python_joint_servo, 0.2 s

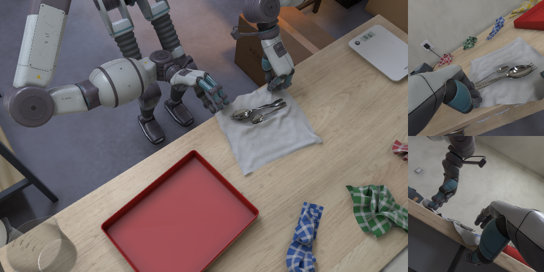R joints 72 47 -103 130 -66 -87 103, 555 -57 852, 88 13 -46, 46 5 89, 75, tips 21 10 153, 30 106 155, 5 106 154. L joints 107 52 -98 132 37 -82 92, 610 125 877, 0 -1 -100, -100 -9 0, 0, tips 19 -51 153, 31 -57 153, 7 -64 155. Torso joints 429. Base. Camera 1067 -472 1790, -41 29 -87, 58 81 0
right.servo_j([1.251, 0.827, -1.797, 2.268, -1.150, -1.515, 1.799])
right.gripper.move(0.075)
right.move_thumb(0.021, 0.010, 0.153)
right.move_index(0.030, 0.106, 0.155)
right.move_middle(0.005, 0.106, 0.154)
left.servo_j([1.872, 0.899, -1.702, 2.296, 0.642, -1.429, 1.607])
left.gripper.move(0.000)
left.move_thumb(0.019, -0.051, 0.153)
left.move_index(0.031, -0.057, 0.153)
left.move_middle(0.007, -0.064, 0.155)
torso.move(0.429)
base.move(0.000, 0.000, 0.000)

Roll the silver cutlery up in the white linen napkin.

right.servo_j([1.254, 0.826, -1.791, 2.262, -1.142, -1.508, 1.802])
right.gripper.move(0.076)
left.move_thumb(0.025, -0.084, 0.138)
left.move_index(0.028, -0.038, 0.144)
left.move_middle(0.007, -0.051, 0.149)
